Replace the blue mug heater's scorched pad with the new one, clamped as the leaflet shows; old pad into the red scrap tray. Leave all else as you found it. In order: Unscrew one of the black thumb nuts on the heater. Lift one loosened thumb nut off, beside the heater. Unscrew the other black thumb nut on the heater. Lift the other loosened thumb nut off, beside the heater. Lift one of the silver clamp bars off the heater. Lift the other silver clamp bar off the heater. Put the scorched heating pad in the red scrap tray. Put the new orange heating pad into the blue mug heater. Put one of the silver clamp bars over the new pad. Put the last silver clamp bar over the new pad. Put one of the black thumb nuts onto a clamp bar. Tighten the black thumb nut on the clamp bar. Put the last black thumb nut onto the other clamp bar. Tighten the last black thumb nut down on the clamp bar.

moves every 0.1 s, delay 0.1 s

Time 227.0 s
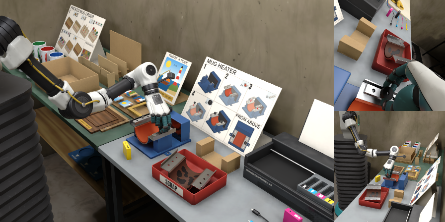C528 R496707607500600501538501408019t514530624i524565625m505564624r490543556l478542551e421667582

hold
Rt501500500i500501500
hold
hold
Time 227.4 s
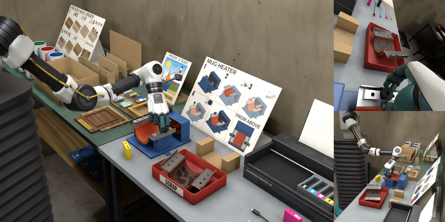C528 R496707606500600500523500403023t514528624i524566625m505565624r490543556l478542551e423664587

R499498500500477500500t501499500i500503500m500503500
R499498500501454500500t501498500
R498498499501442500500i500501500m500503500
R498498498500442499500m500499500
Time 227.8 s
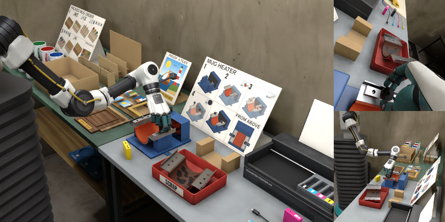C528 R497707607499600500551500414026t515527624i524568625m505567624r490543556l478542551e420668579

R499498499500442499500m500499500
R499498500500441500500t500498500m500500501r500500503l500499503
R499498501501441500500i500501500
R499498501501441500500l501498502
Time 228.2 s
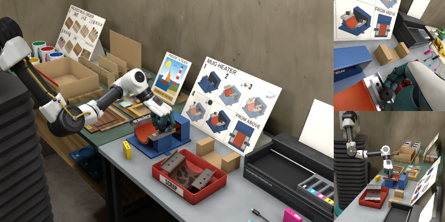C528 R496707606500600499598500478028t515525624i524568625m505567624r490543556l478541551e417669553

R498498501501443500500m501501500r500500502l501499503
R498498501501446501500r500497504l501499504
R499498501501453501500m501501500r500497504
R500497501501460500500r500499504l500500503
